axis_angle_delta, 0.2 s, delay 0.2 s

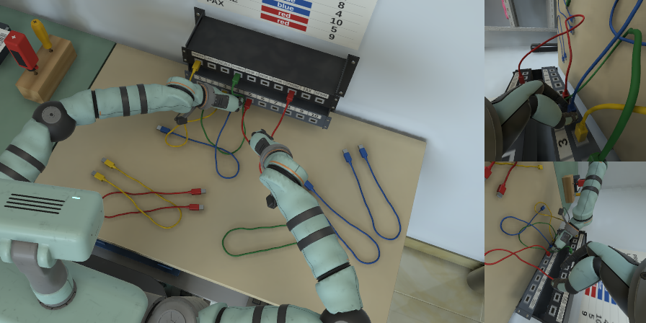R 531 -273 245, 63 -24 -74, 35 94 0, 14, tips 13 21 105, 13 58 106, 5 37 62. L 692 -127 106, 70 -4 -71, 1 100 -5, 3, tips 16 -28 104, 13 -50 106, 6 -38 53. Base. Camera 23 -345 1219, 41 11 -91, 33 -94 3

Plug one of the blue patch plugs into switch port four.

right position: 0.3 0.0 -0.1; rotation: 0.20 0.98 -0.01 0.1; gripper: 1.4; thumb: 0.1 -0.1 0.0; index: 0.0 0.0 0.0; middle: 0.0 0.0 0.0
left position: -0.4 0.0 -0.2; rotation: 0.18 -0.41 0.89 0.3; gripper: 1.4; thumb: -0.4 0.8 0.0; index: -0.1 -0.9 0.0; middle: -0.1 0.1 0.7
base: 0.0 0.0 0.0
